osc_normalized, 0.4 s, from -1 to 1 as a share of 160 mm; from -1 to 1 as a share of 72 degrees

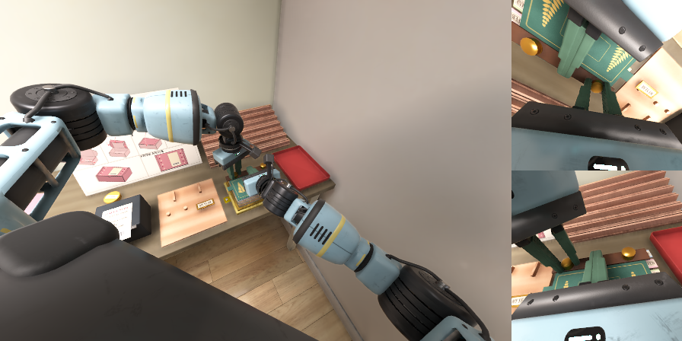R 576 203 73, 63 68 -36, 74 -67 2, 0. L 539 245 73, 0 0 -100, -93 37 0, 20. Base. Head 22 47. Camera 191 27 516, 64 26 -73, 37 -93 0

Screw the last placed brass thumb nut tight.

[0.003, 0.031, 0.163, 0.039, -0.036, 0.011, 1.00, -0.008, -0.006, 0.123, 0.003, 0.008, 0.035, 0.99, 0.000, 0.000, 0.000, 0.000, 0.000]
